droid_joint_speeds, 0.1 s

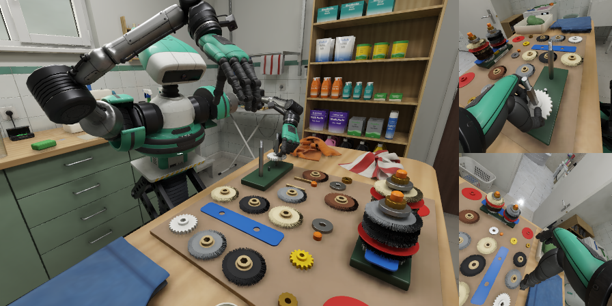R joints 128 39 -77 92 -96 98 -128, 524 -127 347, 0 0 -100, 100 0 0, 96, tips 15 -12 123, 21 106 124, 4 106 125, -13 107 122, -28 104 102. L joints 41 93 -33 119 126 -58 -16, 395 245 81, -28 -32 -91, -74 67 0, 15, tips 17 -25 107, 18 -65 108, 6 -45 63, -10 -43 56, -22 -42 51. Torso joints 214. Base. Camera 859 -482 413, -66 66 -35, 71 70 -3

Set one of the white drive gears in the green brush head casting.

[0.00, 0.00, 0.00, 0.00, 0.00, 0.00, 0.00, 0.00, 0.000, 0.000, 0.000, 0.000, 0.000, 0.000, 0.000, 0.000, 0.000, 0.000, 0.000, 0.000, 0.000, 0.000, 0.000, -0.11, -0.03, -0.11, -0.02, -0.07, 0.16, -0.12, 1.00, 0.000, 0.000, 0.000, 0.000, 0.000, 0.000, 0.000, 0.000, 0.000, 0.000, 0.000, 0.000, 0.000, 0.000, 0.000, 0.000, 0.000, 0.000, 0.00]
